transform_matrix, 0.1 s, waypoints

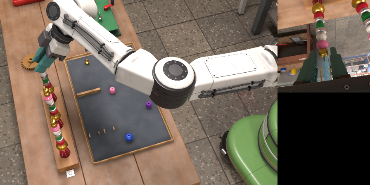R 932 -390 220, 63 -11 -77, 17 99 0, 28. Base. Camera 996 369 1095, -26 -50 -83, -89 46 0
matrix: -0.755 0.168 0.634 0.932 0.127 0.986 -0.110 -0.390 -0.643 -0.003 -0.766 0.220; gripper: 0.028
base: 0.000 0.000 0.000

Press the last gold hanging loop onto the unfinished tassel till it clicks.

matrix: -0.756 0.167 0.633 0.910 0.126 0.986 -0.110 -0.388 -0.642 -0.003 -0.766 0.220
